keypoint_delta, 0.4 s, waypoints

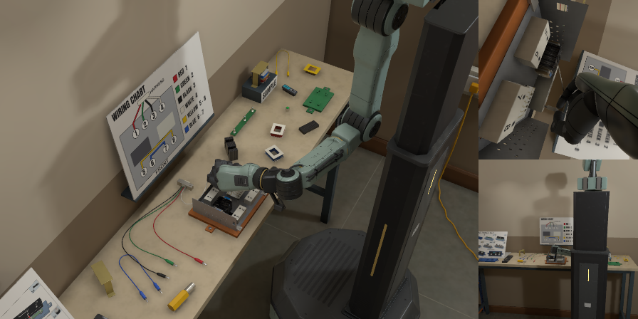R -48 1388 1270, -32 38 87, -94 -5 -33, 0, tips 21 42 129, 25 69 131, 8 53 77, -13 52 68. Base. Camera 1472, 0 73 69, 100 0 0

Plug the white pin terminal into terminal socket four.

R499490503505505500497504498t501500500i499502499m500499512r500498511 B500500500
